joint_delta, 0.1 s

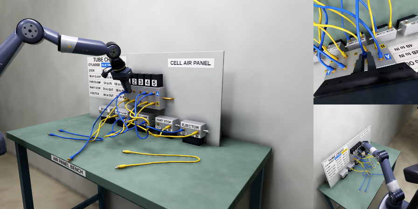R joints 30 52 45 15 61 -35, 676 -300 229, 44 1 -90, 0 100 1, 12. Torso joints 548. Base. Camera -157 -1149 390, 77 61 -20, 62 -78 -1

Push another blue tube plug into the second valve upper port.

R500499501500500501488 B500500500
